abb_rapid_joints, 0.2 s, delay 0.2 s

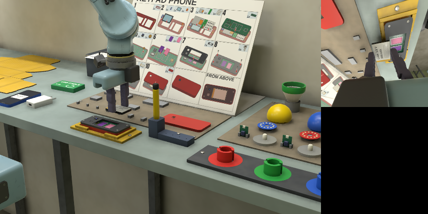R joints -6 34 -29 121 22 38 35, 471 -122 53, 0 1 -100, -100 1 0, 34. Torso joints 525. Base. Camera -332 -830 421, 76 56 -34, 59 -81 -2
MoveAbsJ [-5.8,33.9,-29.3,120.8,21.6,37.8,34.8], vmax, fine, tool0;
g_MoveTo 33.7;
Set_torso [524.9];
Set_base [0.0,0.0,0.0];

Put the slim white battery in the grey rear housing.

MoveAbsJ [-3.8,32.4,-26.9,127.6,25.2,31.4,32.1], vmax, fine, tool0;
g_MoveTo 32.9;
